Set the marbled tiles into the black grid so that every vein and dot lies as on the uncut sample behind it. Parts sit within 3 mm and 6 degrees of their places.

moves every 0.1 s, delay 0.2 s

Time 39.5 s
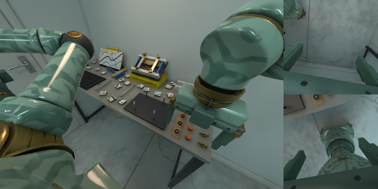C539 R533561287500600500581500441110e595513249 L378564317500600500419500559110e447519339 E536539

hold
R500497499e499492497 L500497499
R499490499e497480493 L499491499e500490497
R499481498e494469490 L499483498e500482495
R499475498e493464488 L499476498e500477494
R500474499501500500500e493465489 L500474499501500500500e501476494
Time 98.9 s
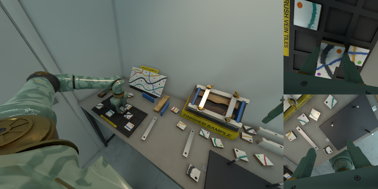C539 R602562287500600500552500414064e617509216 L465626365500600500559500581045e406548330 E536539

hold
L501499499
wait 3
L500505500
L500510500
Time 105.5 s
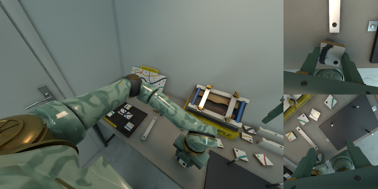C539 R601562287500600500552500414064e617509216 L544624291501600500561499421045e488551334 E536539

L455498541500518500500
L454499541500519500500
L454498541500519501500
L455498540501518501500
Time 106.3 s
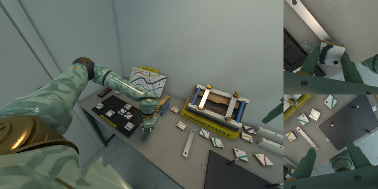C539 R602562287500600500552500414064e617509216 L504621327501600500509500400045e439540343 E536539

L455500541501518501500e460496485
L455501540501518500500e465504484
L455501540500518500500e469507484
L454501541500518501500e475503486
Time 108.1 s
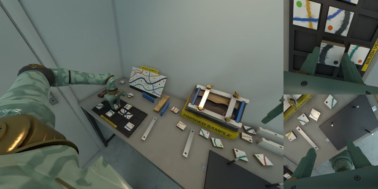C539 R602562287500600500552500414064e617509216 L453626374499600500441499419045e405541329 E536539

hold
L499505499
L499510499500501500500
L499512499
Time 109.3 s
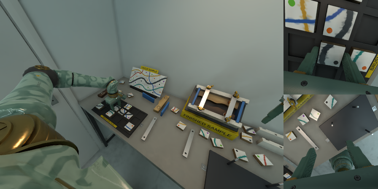C539 R602562287500600500552500414064e617509216 L453631374499600500440499420050e406543330 E536539

L527486492501512501514
L542490487502519502500
L553492483503524502500e530492518
L557495481503526501500e536491519
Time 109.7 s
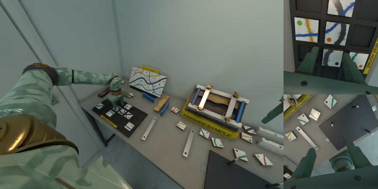C539 R602562287500600500552500414064e617509216 L464624370498600502427500432064e410541333 E536539

L557496481503526501500
L557497481503526501500
L557499481503526501500
L558499481503526500500
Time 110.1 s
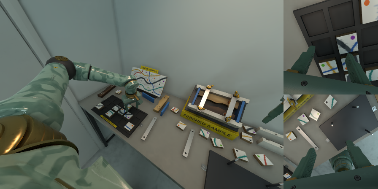C539 R601562287500600500552500414064e617509216 L490622362497600508406500466064e428537340 E536539

L558499481503526500500
L558499481504526499500
L558499481504526499500
L558500481503527499500
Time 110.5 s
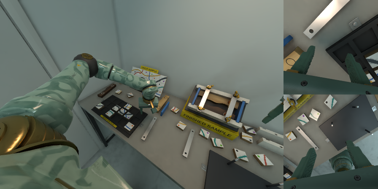C539 R601562287500600500552500414064e616509216 L516622353501599514400500506064e450536344 E536539

L559501481503527498500
L559501480503526498500
L558502481503525497500
L552503483503523497500
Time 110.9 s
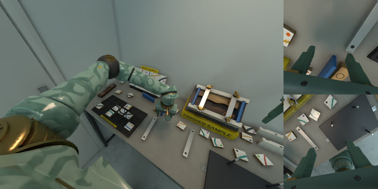C539 R601562287500600500552500414064e616509216 L539622346507598517409500541064e467537342 E536539

L544504485502520497500
L531506490501514498500
L518507495501508498500
L508505498501504499500
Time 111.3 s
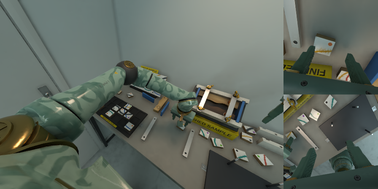C539 R601562287500600500552500414064e616509216 L560624338515597516427500569064e485541336 E536539

hold
hold
L499499500
hold
hold
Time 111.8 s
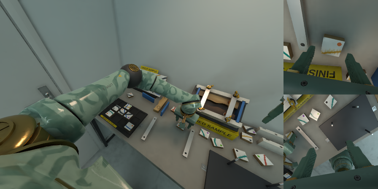C539 R601562287500600500552500414064e617509216 L564626337517597516431500573064e489543334 E536539

L499499500
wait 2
L498506501
L498512501500500499500
L499513500
L500511499
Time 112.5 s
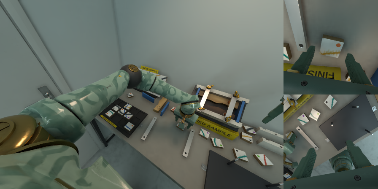C539 R601562287500600500552500414064e617509216 L563628338517597516431500572064e488544334 E536539

L500507499
L500504500500500500472
hold
hold
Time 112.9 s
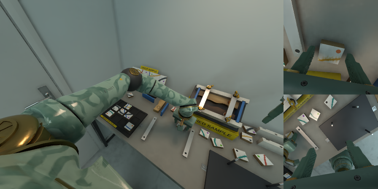C539 R601562287500600500552500414064e616509216 L563632338518597516431500572056e489547333 E536539

hold
L499498499500500500490
L499490499500500500490
L499482500
L492475503
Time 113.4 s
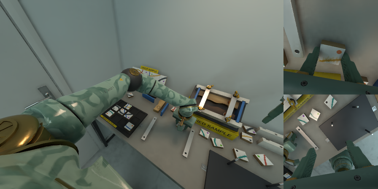C539 R601562287500600500552500414064e616509216 L563630338518597516431500572045e488546334 E536539

L483473507500499500500
L467476513500498500500
L452481519500497501500
L444488522500496501500
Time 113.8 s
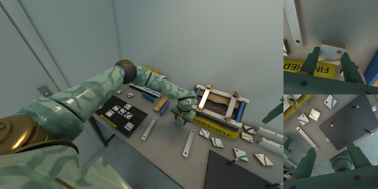C539 R601562287500600500552500414064e616509216 L555620341518597517430500571045e479537338 E536539

L442494522500496500500
L442498522500496500500
L442500523500496501500
L442502523500496501500
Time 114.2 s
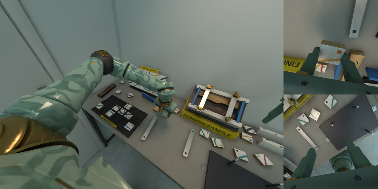C539 R601562287500600500552500414064e617509216 L531616351517597518426501567045e456533343 E536539

L442504522500496501500
L442505522500496501500
L444506522500496501500
L450510519500496500500
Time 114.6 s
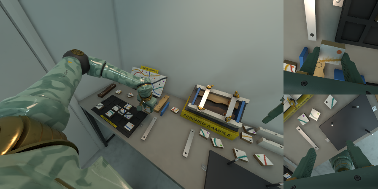C539 R601562287500600500552500414064e617509216 L505618361516597519422501563045e432533341 E536539

L458512516500497500500
L472513511500498501500
L485513506
L495508502
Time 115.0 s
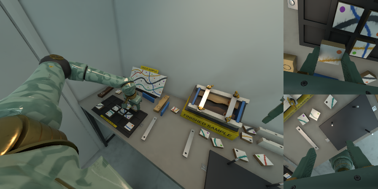C539 R602562287500600500552500414064e617509216 L488622368515597519420501560045e420536337 E536539

L499502500
hold
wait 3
L501500499
hold
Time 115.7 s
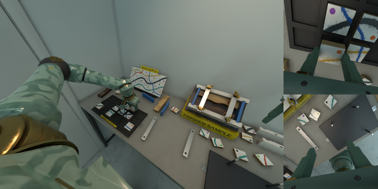C539 R601562287500600500552500414064e617509216 L486625369514597519419500559045e418537337 E536539

L500499499
hold
hold
L500505499
L500510499
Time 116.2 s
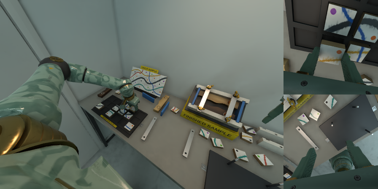C539 R601562287500600500552500414064e617509216 L486625368514597519419500559045e418537337 E536539

L500512499
L500511500
L500508500
L500504500500501500510
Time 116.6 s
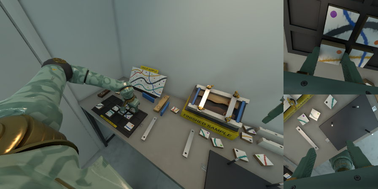C539 R601562287500600500552500414064e617509216 L486630368514597519419500559045e420539338 E536539

L500502499500500500505
hold
hold
L500498499
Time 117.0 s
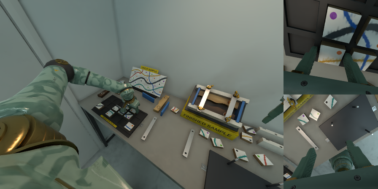C539 R601562287500600500552500414064e617509216 L486631368514597519419500559050e420540338 E536539

L500490499
L502482499501500499500
L513482495
L526486489502501499500
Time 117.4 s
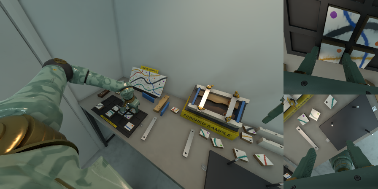C539 R601562287500600500552500414064e617509216 L487627368515597520419500559050e419538337 E536539

L542489484503501498500
L552493479503501498500
L556495477503501498500
L557496476503501497500
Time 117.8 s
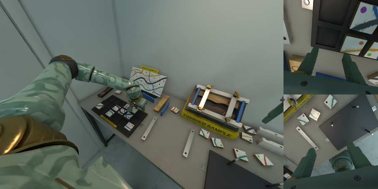C539 R601562287500600500552500414064e617509216 L503623361517596523420500560050e430537341 E536539

L556497476503501497500
L556498476503501497500
L556498476503501497500
L556498476503502497500
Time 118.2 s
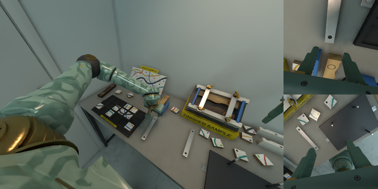C539 R601562287500600500552500414064e617509216 L529622351521594527421500561050e453538344 E536539

L555499477503502497500
L556499477503501497500
L556500476503501497500
L556500476503501497500
